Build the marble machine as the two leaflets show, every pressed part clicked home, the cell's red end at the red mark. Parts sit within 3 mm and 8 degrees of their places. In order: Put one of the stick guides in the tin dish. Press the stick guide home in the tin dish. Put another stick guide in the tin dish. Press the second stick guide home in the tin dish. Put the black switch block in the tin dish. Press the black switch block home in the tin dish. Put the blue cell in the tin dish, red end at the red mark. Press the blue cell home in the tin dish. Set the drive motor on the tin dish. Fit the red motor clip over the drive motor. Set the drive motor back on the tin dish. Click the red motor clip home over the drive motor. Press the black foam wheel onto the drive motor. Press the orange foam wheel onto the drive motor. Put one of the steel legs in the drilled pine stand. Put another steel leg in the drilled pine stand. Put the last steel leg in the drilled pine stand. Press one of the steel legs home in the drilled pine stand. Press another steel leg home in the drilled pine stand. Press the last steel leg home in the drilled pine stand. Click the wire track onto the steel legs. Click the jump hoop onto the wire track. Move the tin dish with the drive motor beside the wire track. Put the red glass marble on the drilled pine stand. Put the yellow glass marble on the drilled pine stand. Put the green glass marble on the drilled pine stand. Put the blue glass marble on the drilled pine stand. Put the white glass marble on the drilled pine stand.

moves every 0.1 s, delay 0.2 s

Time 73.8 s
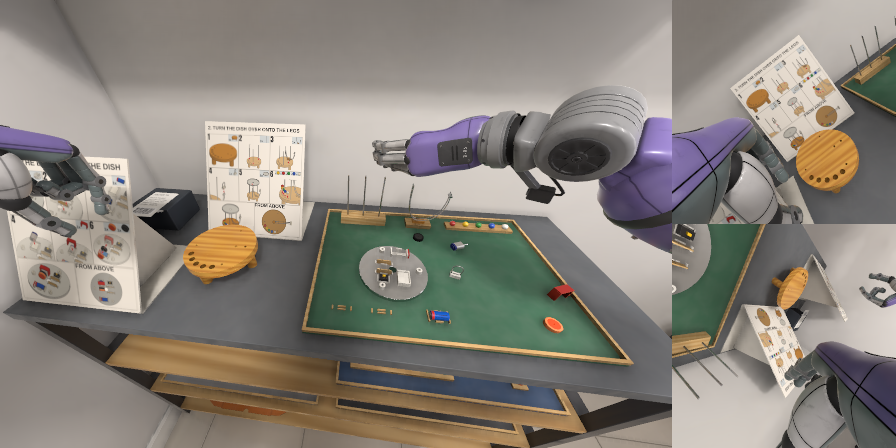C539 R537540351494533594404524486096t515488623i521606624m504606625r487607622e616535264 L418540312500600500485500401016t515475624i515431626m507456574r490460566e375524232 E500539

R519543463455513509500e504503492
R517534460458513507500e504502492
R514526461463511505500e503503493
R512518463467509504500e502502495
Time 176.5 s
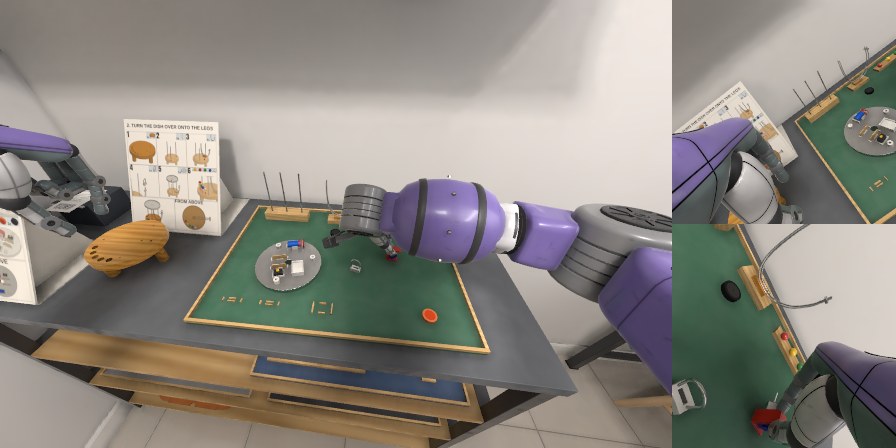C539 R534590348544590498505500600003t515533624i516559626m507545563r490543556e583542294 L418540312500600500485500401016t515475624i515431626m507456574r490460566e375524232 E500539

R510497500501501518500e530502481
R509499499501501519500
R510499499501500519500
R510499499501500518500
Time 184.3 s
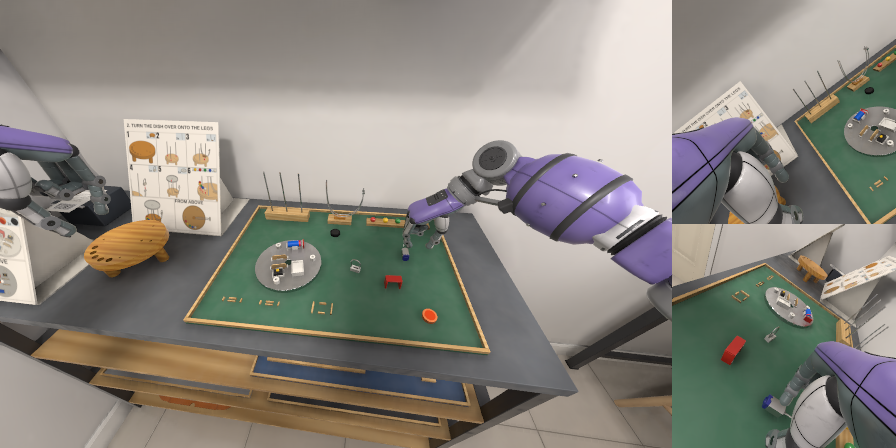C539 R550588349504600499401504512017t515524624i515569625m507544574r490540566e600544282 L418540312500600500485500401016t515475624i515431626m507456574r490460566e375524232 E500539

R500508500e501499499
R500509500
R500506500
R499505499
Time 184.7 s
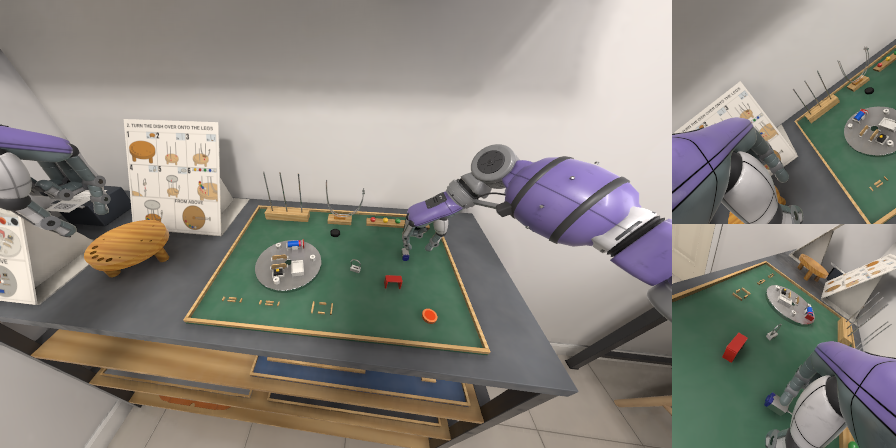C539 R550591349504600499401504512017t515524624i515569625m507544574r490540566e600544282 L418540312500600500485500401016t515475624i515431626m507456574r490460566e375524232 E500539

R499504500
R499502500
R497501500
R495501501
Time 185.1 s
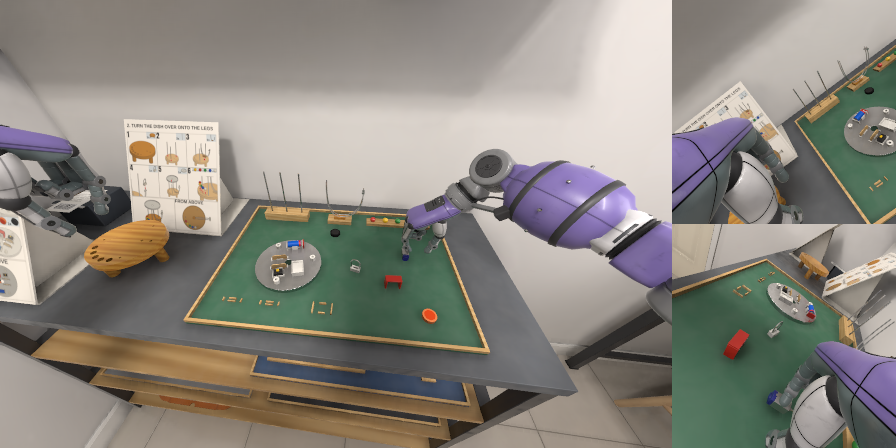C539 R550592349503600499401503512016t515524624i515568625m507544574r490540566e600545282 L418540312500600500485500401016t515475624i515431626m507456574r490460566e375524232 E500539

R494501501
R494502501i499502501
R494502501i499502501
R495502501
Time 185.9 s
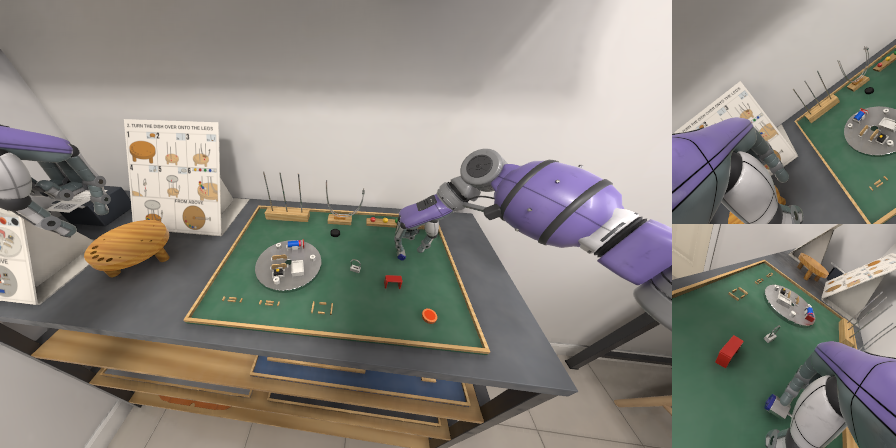C539 R546593349503600499401503512018t515524624i515570626m507544574r490540566e598545283 L418540312500600500485500401016t515475624i515431626m507456574r490460566e375524232 E500539

R498499500
R498496500i500499499
R499494500
R500495500
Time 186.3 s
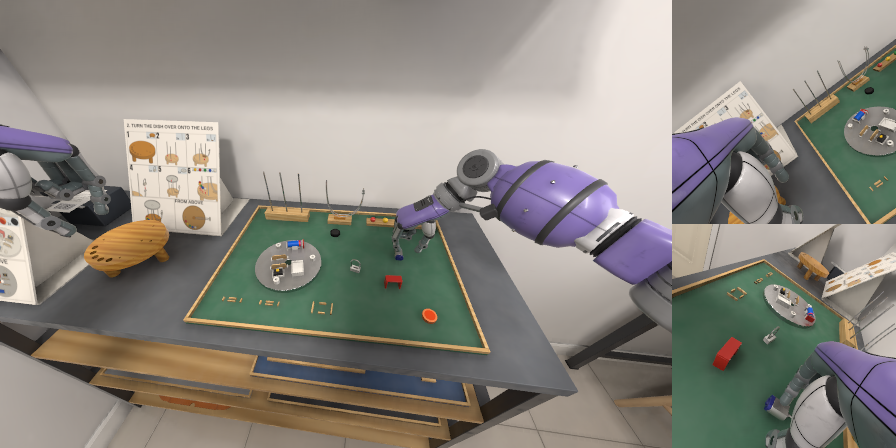C539 R544592349504600499401504512017t515524624i515569625m507544574r490540566e598545284 L418540312500600500485500401016t515475624i515431626m507456574r490460566e375524232 E500539

hold
hold
hold
R498500502
R496500504
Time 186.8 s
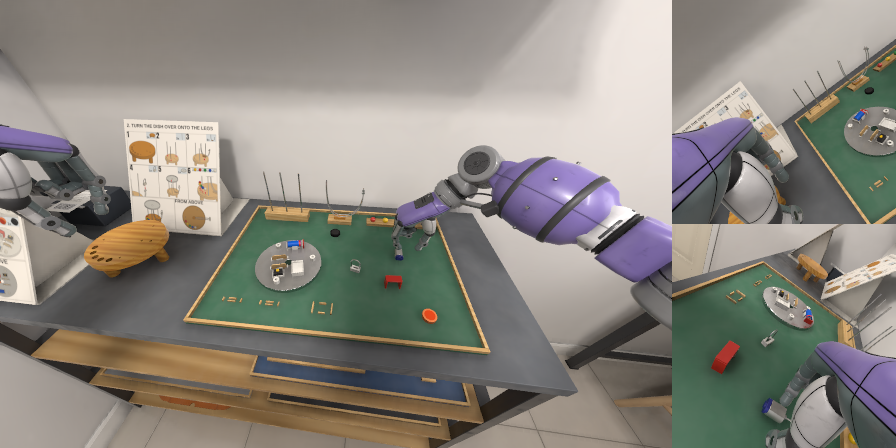C539 R544591349503600499401504512017t515524624i515569625m507544574r490540566e598545284 L418540312500600500485500401016t515475624i515431626m507456574r490460566e375524232 E500539

R494500507501500502500
R492500508501499503500
R493501507
R495501505500500501500
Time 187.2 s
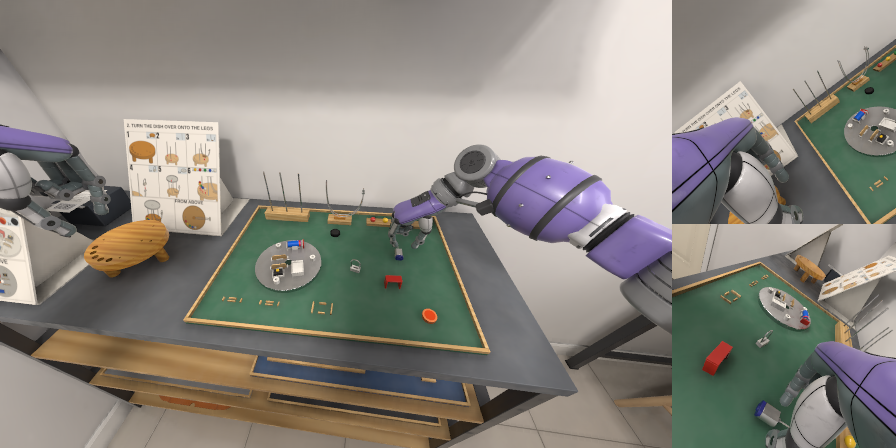C539 R541591352501600500401501512017t515524624i515569625m507544574r490540566e595545286 L418540312500600500485500401016t515475624i515431626m507456574r490460566e375524232 E500539

R498500503
hold
hold
hold
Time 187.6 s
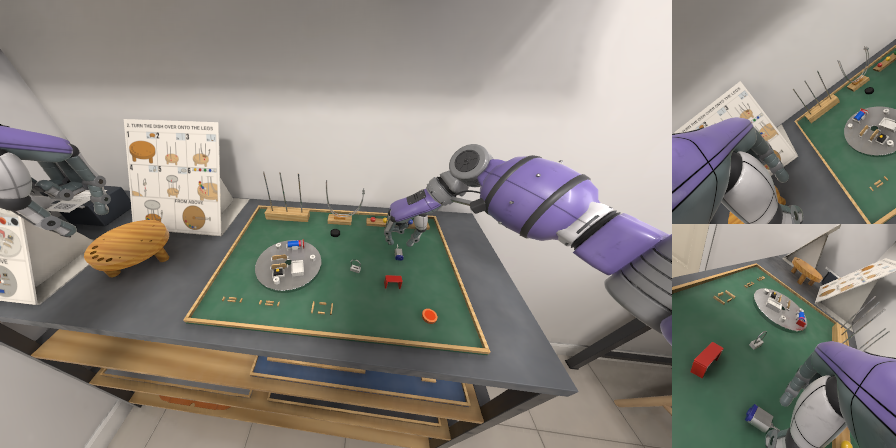C539 R540591353500600500401500512017t515524624i515569625m507544574r490540566e593546287 L418540312500600500485500401016t515475624i515431626m507456574r490460566e375524232 E500539

R500503499
R500506497
R499510494
R499513493
R500511494
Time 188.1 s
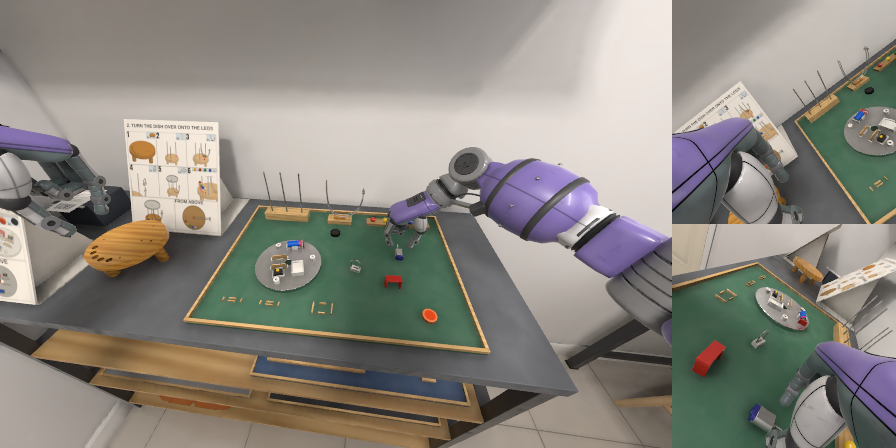C539 R540594352500600500401500512017t515524624i515569625m507544574r490540566e594547286 L418540312500600500485500401016t515475624i515431626m507456574r490460566e375524232 E500539

R500507496
R499504498
hold
R500500500
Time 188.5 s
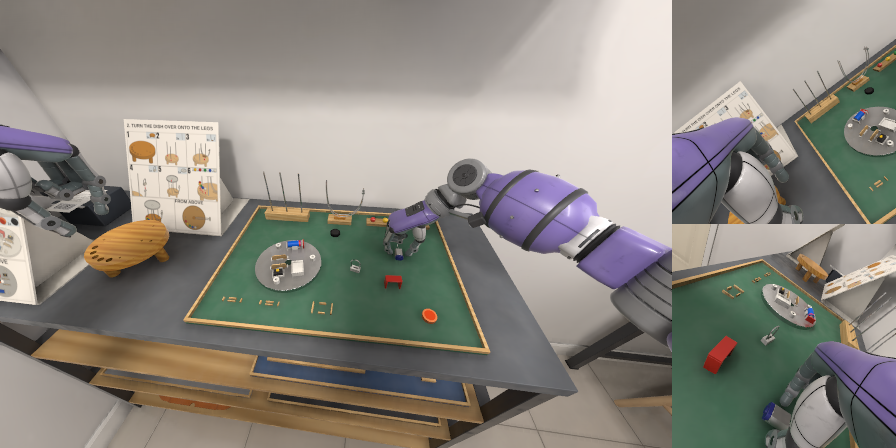C539 R540597350500600500401500512017t515524624i515569625m507544574r490540566e595549284 L418540312500600500485500401016t515475624i515431626m507456574r490460566e375524232 E500539

Rt500502500i500498500
Rt500504500i500496500
Rt500504500
Rt500504500i500496500
Rt500504500i500496500
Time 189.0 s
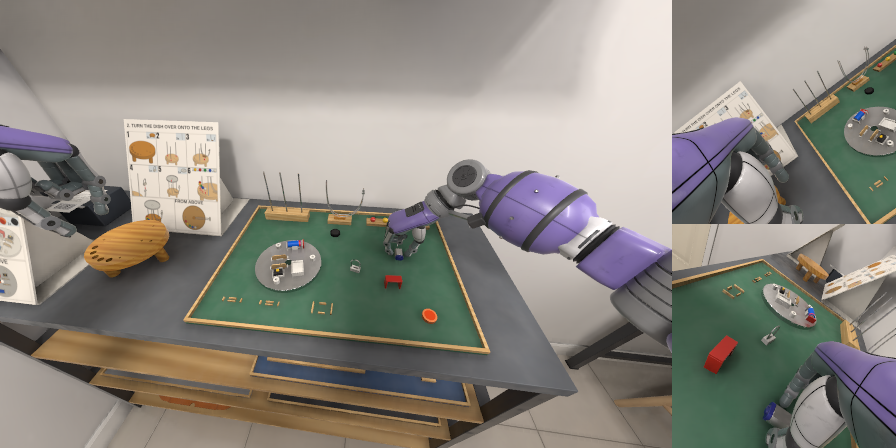C539 R540597350500600500401500512012t515528624i515566625m507544574r490540566e595549284 L418540312500600500485500401016t515475624i515431626m507456574r490460566e375524232 E500539

Ri501496500
Rt500503500i501496500
Ri500497499
Rt501510497i501490497m500500498r500500498
Rt502517494i503483494m500500497r500500497
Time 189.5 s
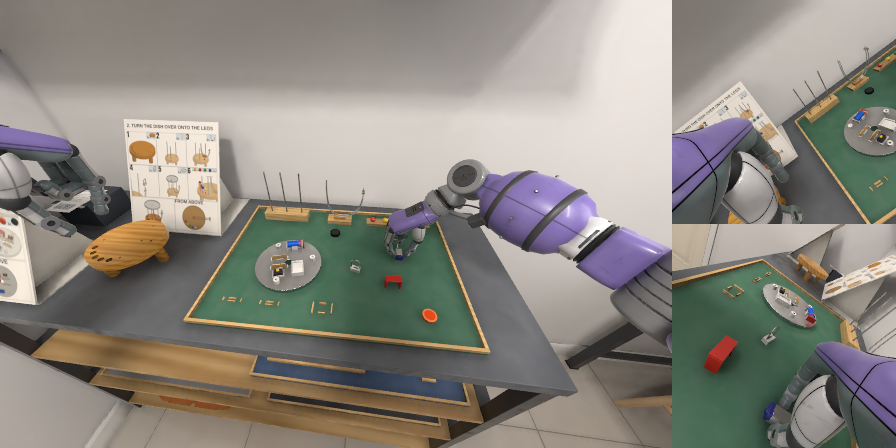C539 R540597350500600500401500512008t515530624i516563626m507544574r490540566e595549284 L418540312500600500485500401016t515475624i515431626m507456574r490460566e375524232 E500539

R500499500t502519493i503482493m500500497
R500494500t502519493i503481493m500500497r500500497
R500490500m500500497r500500497
R500492500t501518494m500500497
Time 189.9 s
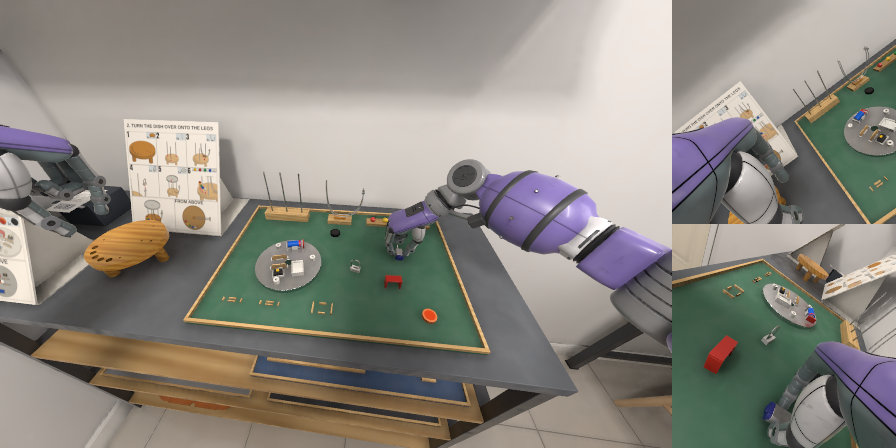C539 R540596350500600500401500512006t516532624i515561625m507544570r490540562e595548284 L418540312500600500485500401016t515475624i515431626m507456574r490460566e375524232 E500539

Rm500500497r500501497
hold
Rm500500497r500501497
R498498499
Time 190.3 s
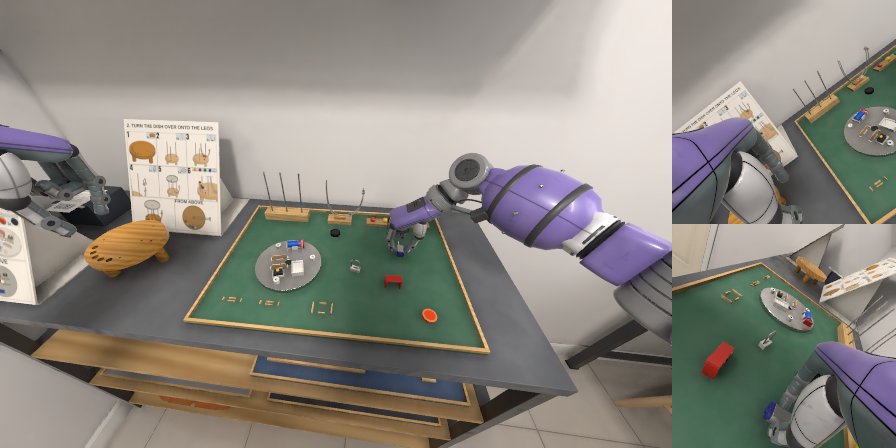C539 R540594350500600500401500512006t515532624i515561625m507544567r490541559e596547285 L418540312500600500485500401016t515475624i515431626m507456574r490460566e375524232 E500539

R491483498500499500500t502518494m500500497r500501498
R481468497500497500500e496485507
R463467493500495500500e489484512
R445472488500493500500m499501499r500501499e480489516
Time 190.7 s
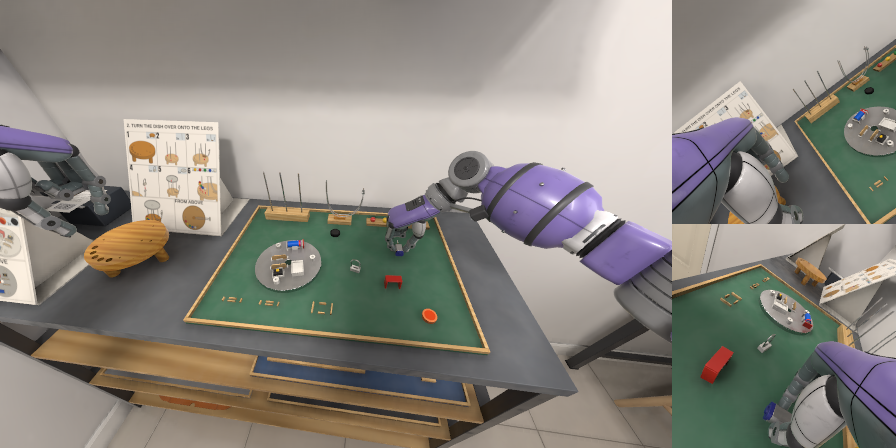C539 R536587350500600500400500510006t515532624i515561625m507544564r490542556e595544286 L418540311500600500485500401016t515475624i515431626m507456574r490460566e375524232 E500539

R432484486501492501500e470495520
R426495485501492501500e463500520
R423502484501491500500e455502520
R424507484501491501500e450504519
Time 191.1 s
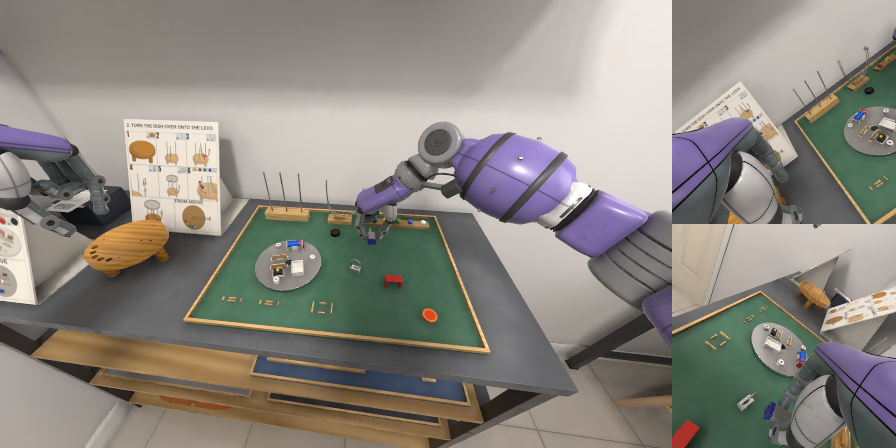C539 R513579345500600501400500500006t515532624i515561625m506545563r490543555e583542294 L418540312500600500485500401016t515475624i515431626m507456574r490460566e375524232 E500539

R438519487500492501500e456509512
R453528490500494501500
R474521495
R492507499
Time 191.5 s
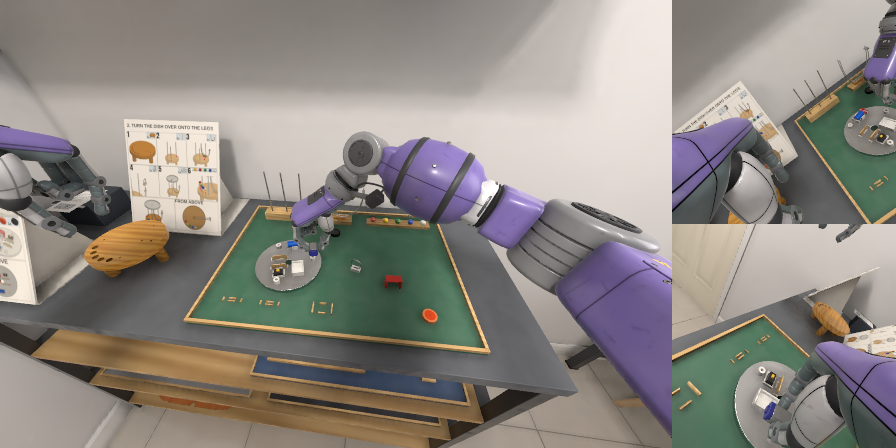C539 R481587338499600501401500487006t515532624i515561625m506545563r490543555e563545300 L418540311500600500485500401016t515475624i515431626m507456574r490460566e375524232 E500539

R500501500501500500500
hold
hold
R500501501499500500500
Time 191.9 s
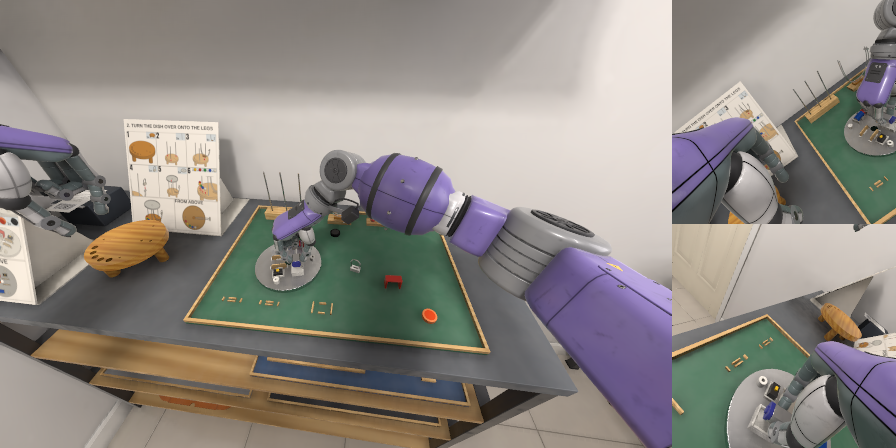C539 R479588338499600502401500486006t515532624i515561625m506545563r490543555e561546300 L418540312500600500485500401016t515475624i515431626m507456574r490460566e375524232 E500539

R499503501497500500500
R499505501
R500506500
R500506500
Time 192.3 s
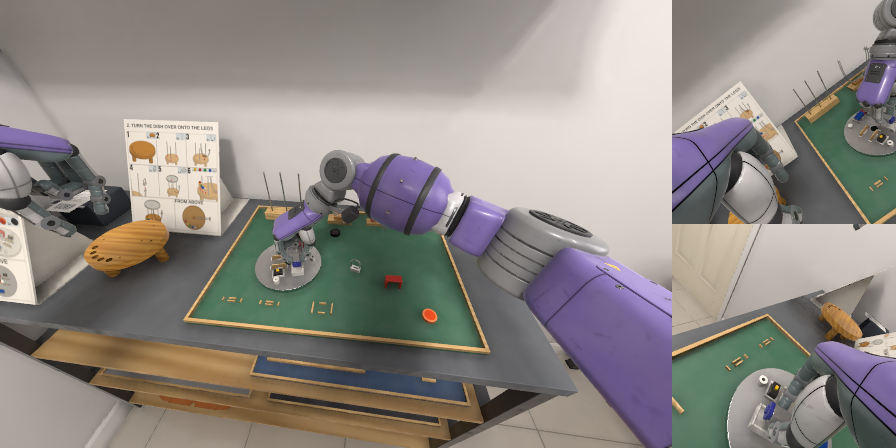C539 R478590338499600499401499486006t515532624i515561625m506545563r490543555e560547300 L418540311500600500485500401016t515475624i515431626m507456574r490460566e375524232 E500539

R500505500
R500504500
R500503500t502514496i502486496
Rt501505499i501495499
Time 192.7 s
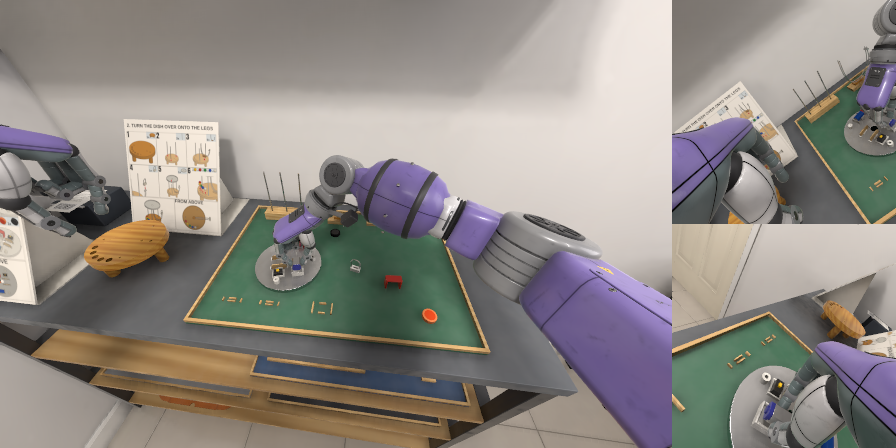C539 R478592338499600499401499486006t515532624i515561625m506545563r490543555e560548300 L418540311500600500485500401016t515475624i515431626m507456574r490460566e375524232 E500539

Rt500499500i500501500
Rt500499500
Rt500498500i500501500
Rt500498500i500502500
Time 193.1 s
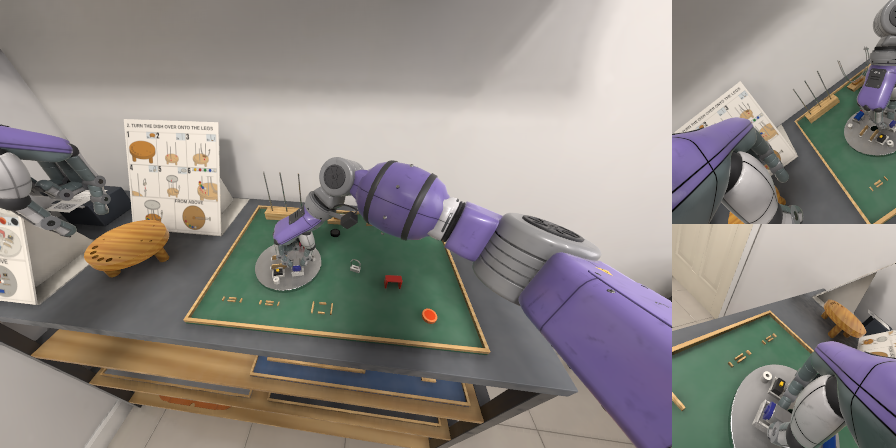C539 R478592338499600499401499486009t515531624i515564625m506545563r490543555e560548300 L418540312500600500485500401016t515475624i515431626m507456574r490460566e375524232 E500539

Rt500496500i500504500
Rt500495500
Ri500502500
Rt500498500m500499504r500499503
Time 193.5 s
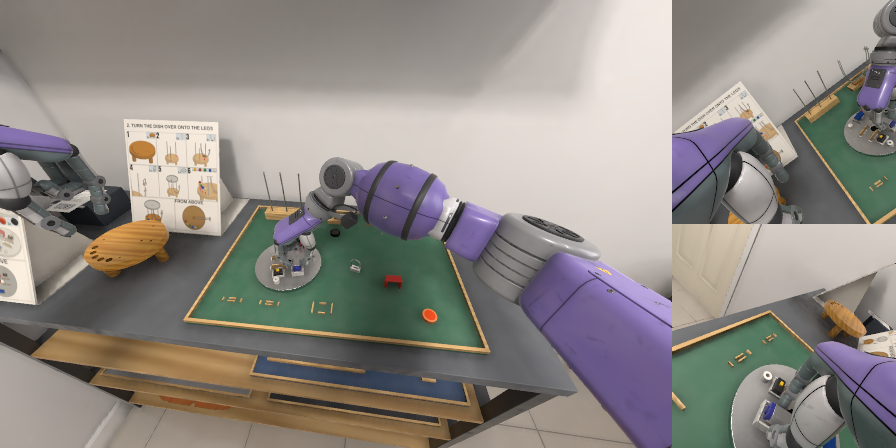C539 R478592338499600499401499486013t515528624i515566625m506545563r490543555e560548300 L418540311500600500485500401016t515475624i515431626m507456574r490460566e375524232 E500539

Ri500501500m500498507r500497506
R500497500m500498508r500497507
R500494500m500500504r500498506
R500491500m500501504r500500505
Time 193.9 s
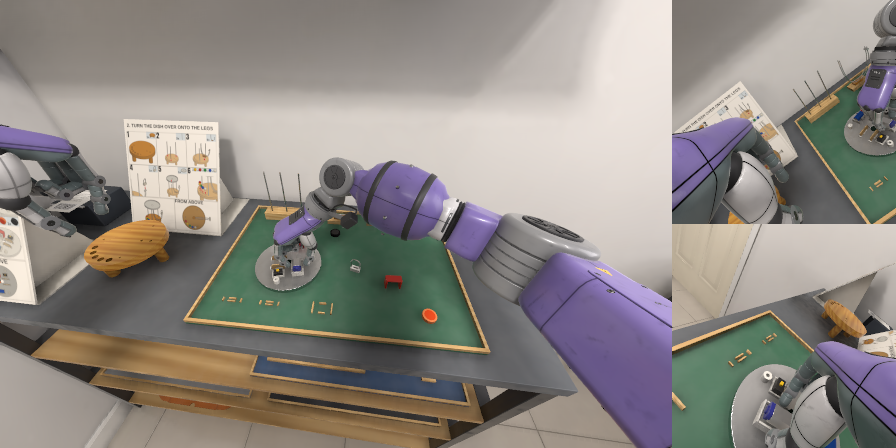C539 R478592338499600499401499486016t515525624i515569625m506543569r490540561e560548300 L418540311500600500485500401016t515475624i515431626m507456574r490460566e375524232 E500539

R500490500m500500502
R500493500m500500502
Rm500500502
hold
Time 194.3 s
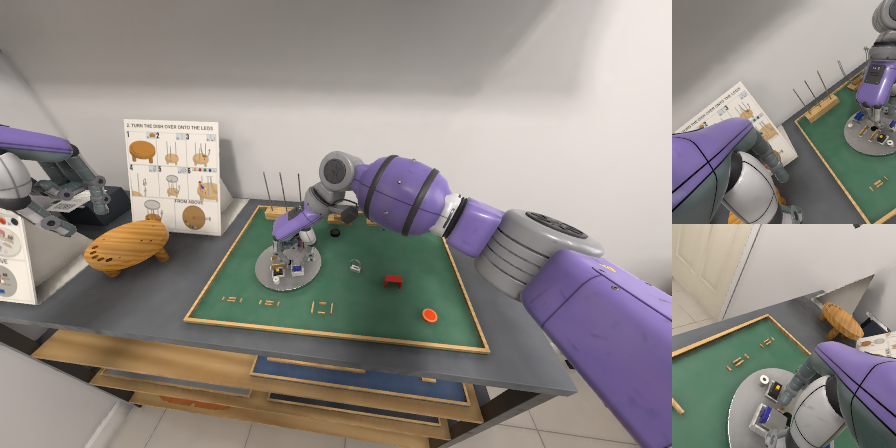C539 R478588338499600499401499486016t515525624i515569625m506543572r490540566e560546300 L418540312500600500485500401016t515475624i515431626m507456574r490460566e375524232 E500539

hold
R509484499t500494500i499506500
R521471498500502500500t500493500i499507500
R535476496500503500500i500506500e534488495
R547489494500504500500e544494489
